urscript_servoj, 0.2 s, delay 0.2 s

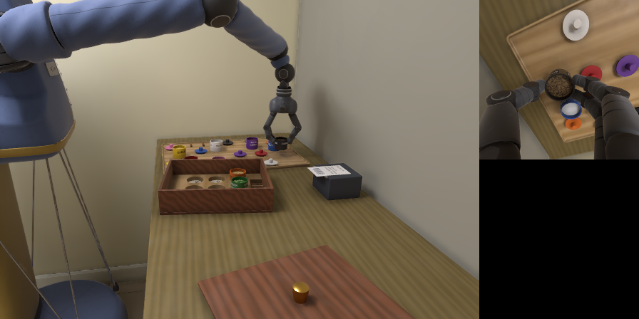R joints 103 9 -122 64 -69 24 -4, 958 -43 80, 0 0 -100, -87 49 0, 45, tips 0 -34 176, 15 33 178, -15 33 178. Torso joints 670. Base. Camera 386 -1275 475, 29 90 -34, 95 -30 1
servoj([1.7998, 0.1597, -2.1237, 1.1235, -1.1965, 0.4171, -0.0774])
rq_move(180)
set_thumb([0.000, -0.034, 0.176])
set_index([0.015, 0.033, 0.178])
set_middle([-0.015, 0.033, 0.178])
set_torso([0.670])
set_base([0.000, 0.000, 0.0000])

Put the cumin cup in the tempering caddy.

servoj([1.8192, 0.1732, -2.1158, 1.1452, -1.2097, 0.4201, -0.0758])
rq_move(205)
set_thumb([0.000, -0.020, 0.173])
set_index([0.015, 0.022, 0.175])
set_middle([-0.015, 0.021, 0.175])
